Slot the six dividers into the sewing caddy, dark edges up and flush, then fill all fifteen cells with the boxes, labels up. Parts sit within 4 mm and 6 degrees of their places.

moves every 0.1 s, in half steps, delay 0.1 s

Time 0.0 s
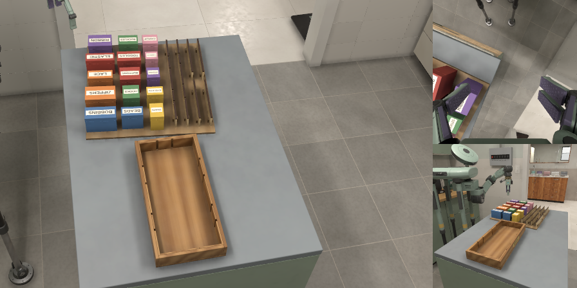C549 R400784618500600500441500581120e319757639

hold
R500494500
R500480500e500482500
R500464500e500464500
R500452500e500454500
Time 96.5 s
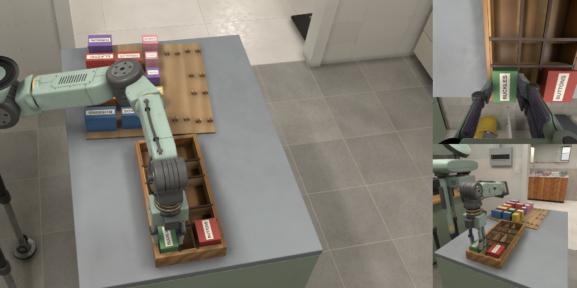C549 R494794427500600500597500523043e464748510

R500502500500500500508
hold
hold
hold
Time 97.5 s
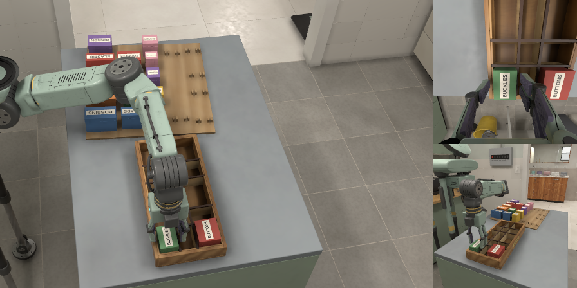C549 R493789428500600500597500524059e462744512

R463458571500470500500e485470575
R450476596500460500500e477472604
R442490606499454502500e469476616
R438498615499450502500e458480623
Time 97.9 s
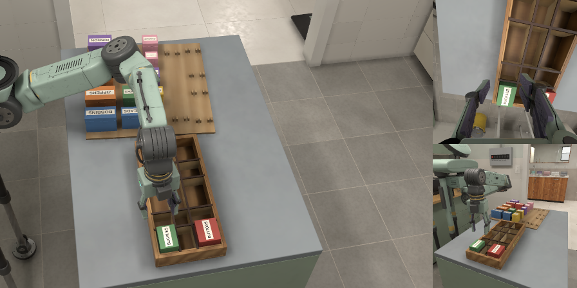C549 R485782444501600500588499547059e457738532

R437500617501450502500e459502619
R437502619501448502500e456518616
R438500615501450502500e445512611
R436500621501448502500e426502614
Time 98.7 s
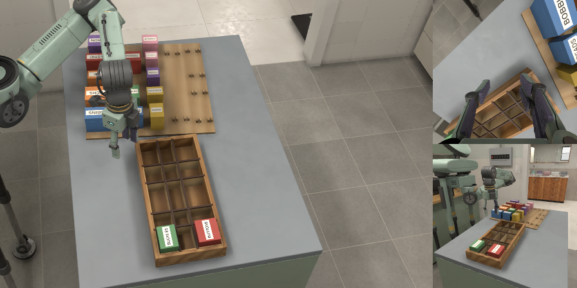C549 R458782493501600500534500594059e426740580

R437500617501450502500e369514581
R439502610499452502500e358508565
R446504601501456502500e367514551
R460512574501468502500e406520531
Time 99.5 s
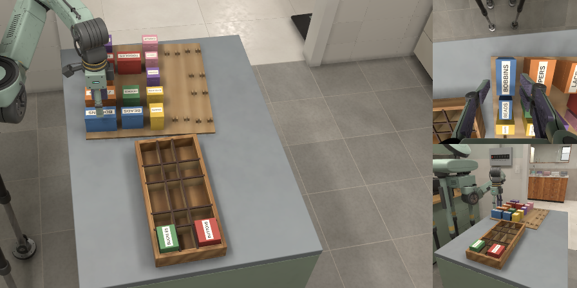C549 R440785526501600500486500599059e389746597

R502502501
hold
hold
hold
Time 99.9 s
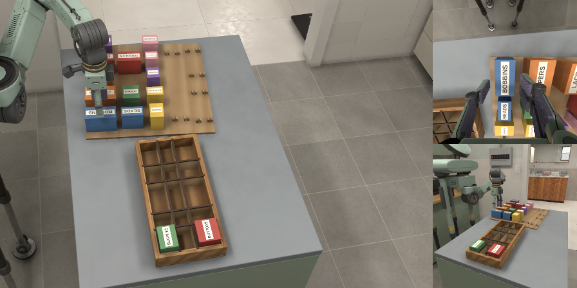C549 R440786526500600500486500599059e389746597

R498508499
R498516499
R498528499
R500536500
R500532500
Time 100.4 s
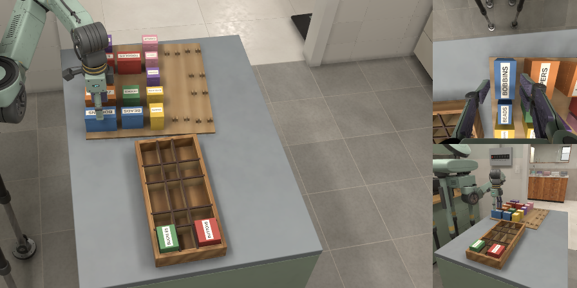C549 R440790526500600500486500599059e389749598

R500520500
R499510502
hold
R500500500
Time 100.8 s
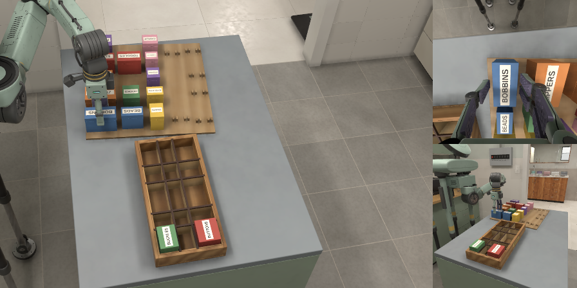C549 R440794526500600500486500599059e389750598

hold
R500500500500500500477
R500500500
hold
hold
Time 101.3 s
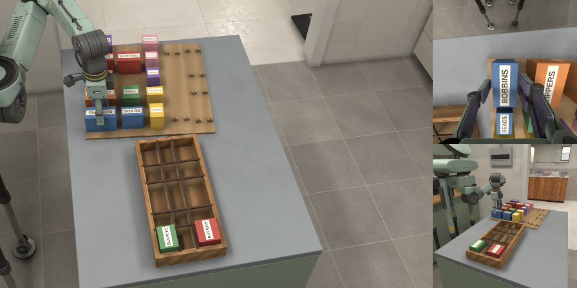C549 R440794526500600500486500599047e389750598

hold
hold
hold
hold
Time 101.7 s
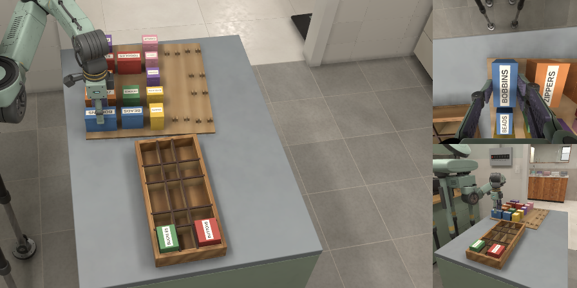C549 R440794526500600500486500599044e389750598

R500494500
R500486500
R500466500
R501446498
R504434495499504502500
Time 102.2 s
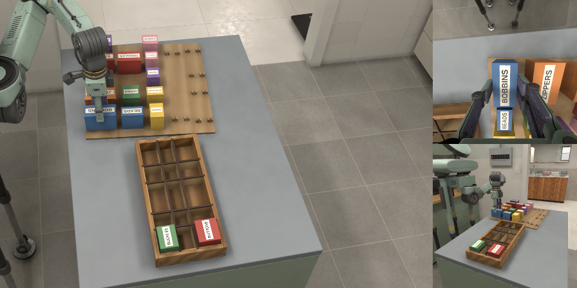C549 R440789526500600500486500599043e390747597

R510432488499510502500e519464485
R524438467500522500500
R539454443500534500500
R555476418500550500500
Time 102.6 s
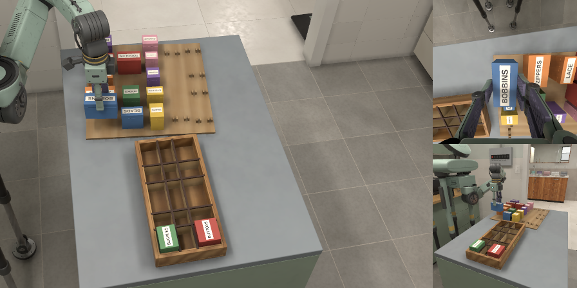C549 R443775521500600500497500600043e400740592

R567492405500560500500
R572498394499566498500e629490429
R575500390499568498500e623496419
R573502392499568498500e613504412
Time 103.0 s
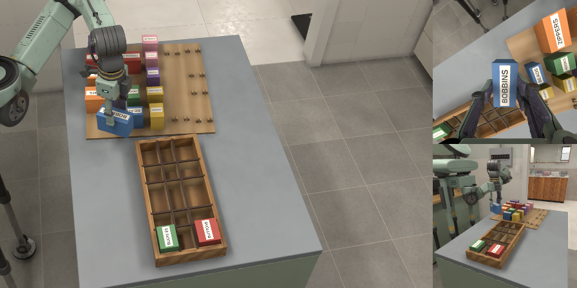C549 R458773500499600500541500591043e428737577

R575502392499568498500e604510405
R575502392499568498500e595514400
R575506392499568498500e586518396
R571518398499564498500e572524400
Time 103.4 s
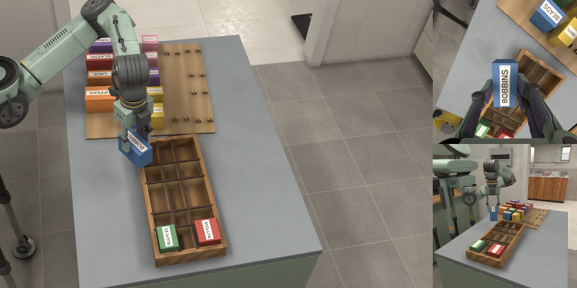C549 R473773477499600501580500560043e448740556

R564530408499558498500e556528412
R547536432499544498500e539528438
R531538457499528498500e525526463
R516530480499514498500e512518487
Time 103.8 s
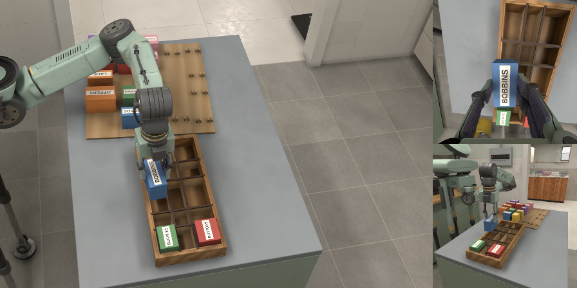C549 R485779460499600501596501527043e458745541

R506518493e504512499
R500508500e501508504
Re499502504
hold
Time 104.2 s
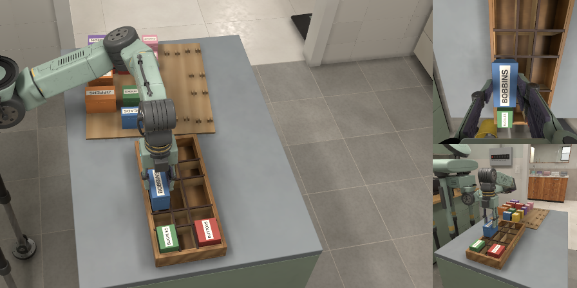C549 R486783458500600500597500523043e458747540

hold
R501504502
R501506502
R501510502
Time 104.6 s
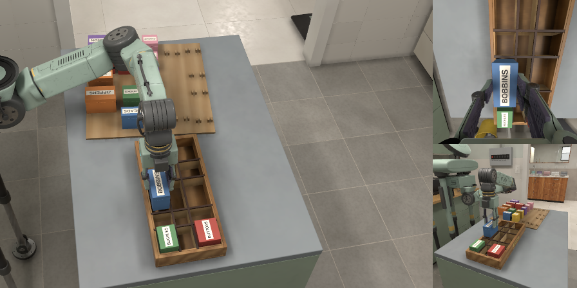C549 R486783459500600500597500523043e458747541

R500516500
R500526500
R500532500
R500532500
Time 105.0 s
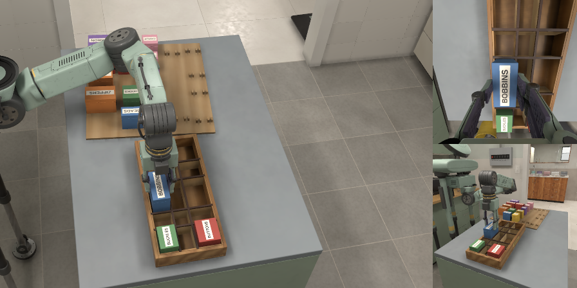C549 R486788459500600500597500523043e459750542

R500530500e500510508
R499526502
R499518502
hold
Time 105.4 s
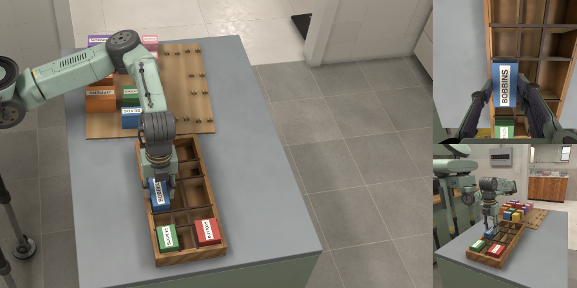C549 R486794459500600500597500523043e459752543

hold
R501502498500500500510
R501502498500500500507
hold
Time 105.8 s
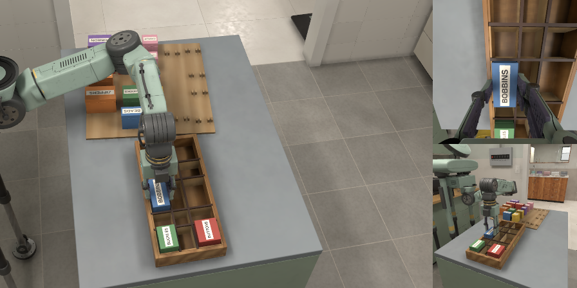C549 R486794459500600500597500523048e459752543

hold
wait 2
R500492500500500500518
R499482502
R497462510500496500500
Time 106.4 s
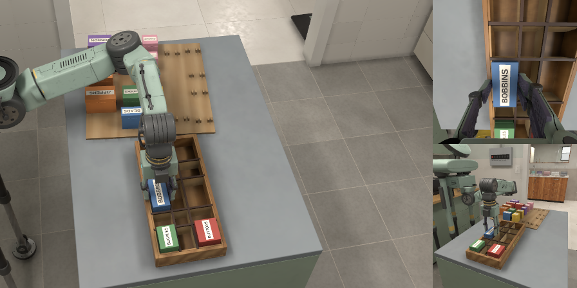C549 R486793459500600500597500523053e459751543

R493448525500488500500
R484450556500474500500e470468546
R473464586500460500500e455474577
R467482613499448502500e440486599
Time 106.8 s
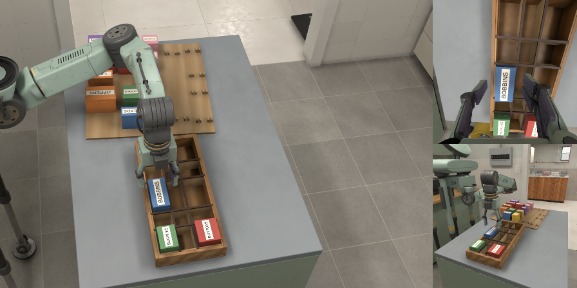C549 R484784467501600500593499536069e453746552

R463494629499440502500e424494611
R458500638501434502500e411498614
R458500640501432502500e401500607
R458500638501434502500e391502598
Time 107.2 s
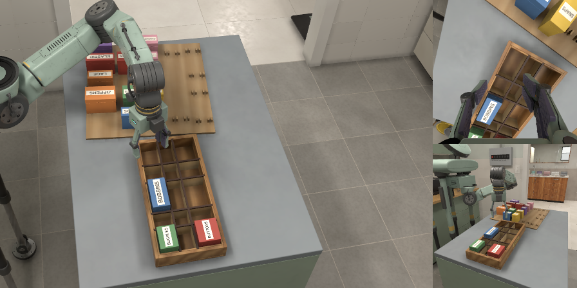C549 R476782494500600500568500573069e435745576

R459502636499436502500e384504585
R461502635501436502500e380508576
R460500638501434502500e375508564
R460502632501438502500e364484546
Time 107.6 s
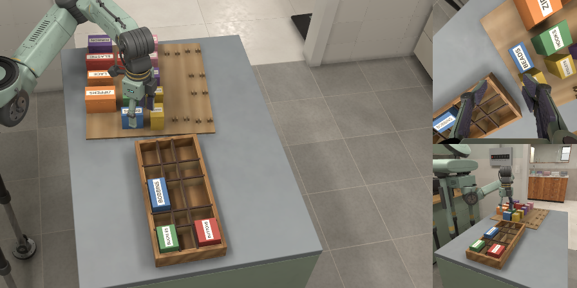C549 R467782523500600499527501596069e409747592

R463504621502442501500e371476529
R472510592502456501500e408490517
R482518563502470501500e443506511
R493518531502484501500e476508505
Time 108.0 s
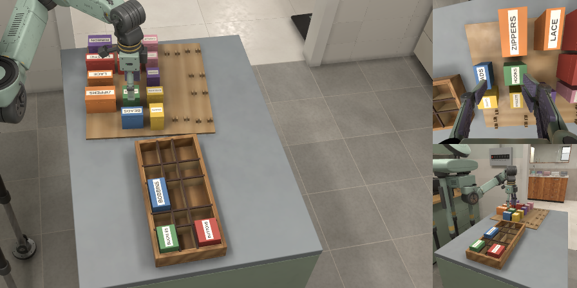C549 R461783544500600500492501600069e390745596

R497510512e491504502
R499504502e500500500
R500504500
hold
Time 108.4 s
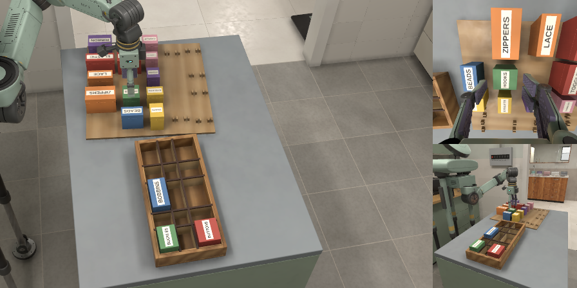C549 R460786548500600500485500599069e387746597

hold
hold
R500506500
R500516500500502500500
R498528499
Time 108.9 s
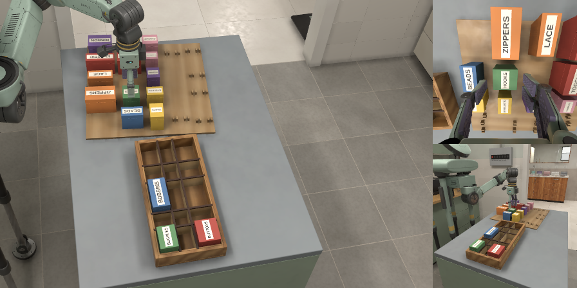C549 R460787548500600500485500599069e387746597

R498536499
R500530500
R500520500
R500510500
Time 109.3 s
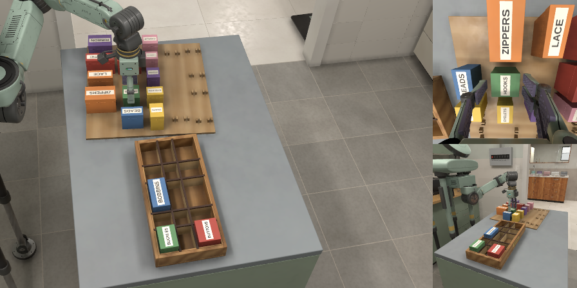C549 R460793548500600500486500599069e387750599

R500504500
hold
hold
R500500500500500500476
hold
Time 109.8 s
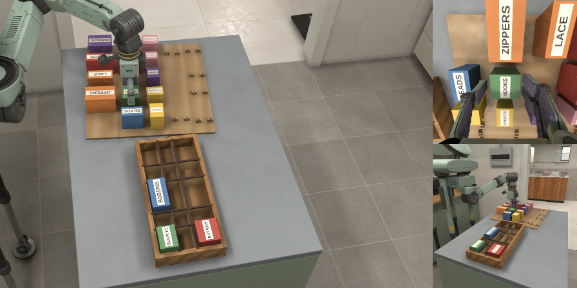C549 R459794548500600500486500599069e387750599

hold
hold
hold
hold
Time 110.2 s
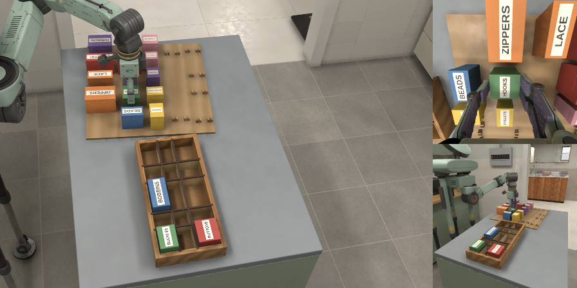C549 R459794548500600500486500599054e387750599

hold
hold
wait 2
R500494500
R500482500e497486497
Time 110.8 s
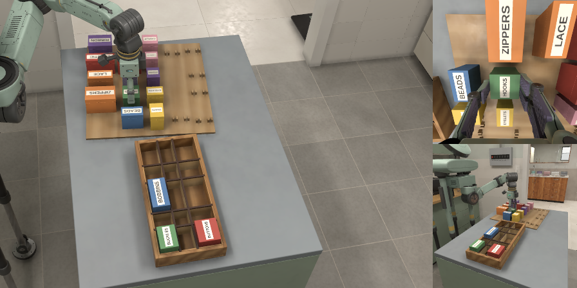C549 R459794548500600500486500599053e387750599

R500460500e498476493
R501440498500502500500e505470489
R510428486499508502500e521464485
R521428471499518502500
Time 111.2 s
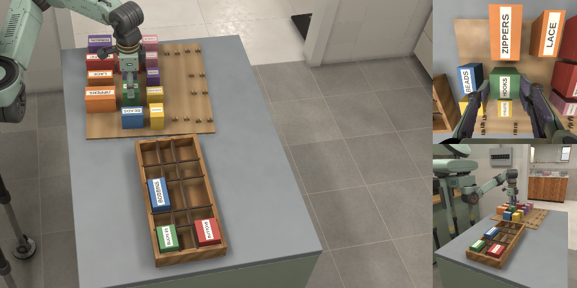C549 R460784548500600500487500599053e388744597

R541444445500536500500
R559464419500554500500
R573482398500566500500e623488454
R580496390501570498500e624494444
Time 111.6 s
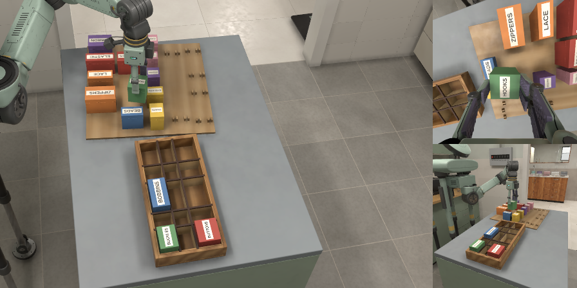C549 R470774534499600500518500598053e409740589

R583500386499574498500e625502434
R583502384499574498500e622510425
R582502388499572498500e612512416
R580504388499574498500e604512407
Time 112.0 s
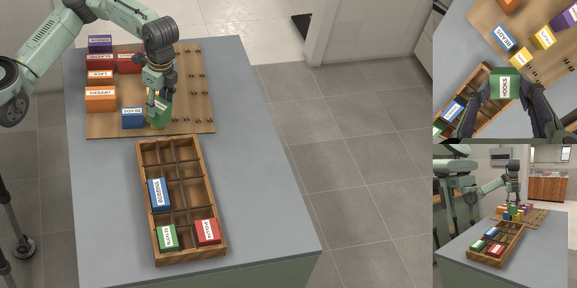C549 R487773510499600500566501575053e435741573

R577514391499572498500e592516404
R572526400499564498500e575522411
R558538423499550498500e555526432
R538542446499534498500
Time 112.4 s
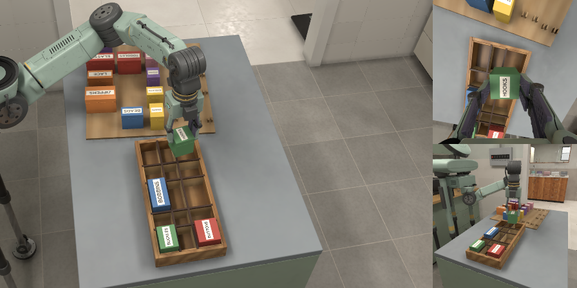C549 R503777488498600500594502534053e452745554

R520534474499518498500
R508520494
R502510501
hold
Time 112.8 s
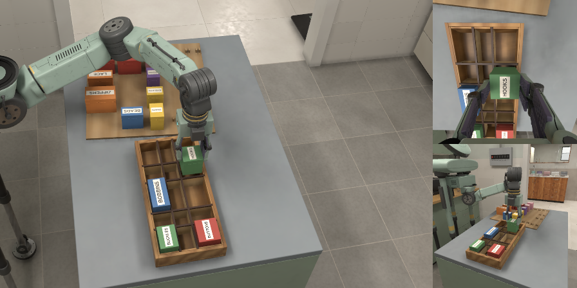C549 R506783483499600500597501523053e454748552

hold
hold
R501502502
R501506502
R501512502500502500500
